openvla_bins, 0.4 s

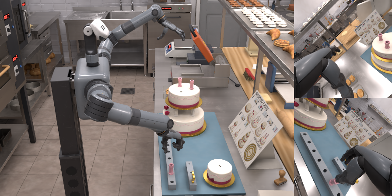R 122 249 1649, 2 89 45, 90 -21 39, 47, tips 17 15 124, 26 78 125, 6 78 125, -13 41 66. L 158 -380 2220, 2 89 45, -99 -5 14, 96, tips 17 37 106, 32 -130 106, 6 -131 107, -20 -130 104. Base. Camera 1138, -2 -89 -45

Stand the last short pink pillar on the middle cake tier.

125 165 123 128 130 130 126 128 128 128 128 128 128 128 128 128 128 128 128 128 128 128 128 128 128 255 128 128 128 128 128 128 128 128 128 128 128 128 128 128 128
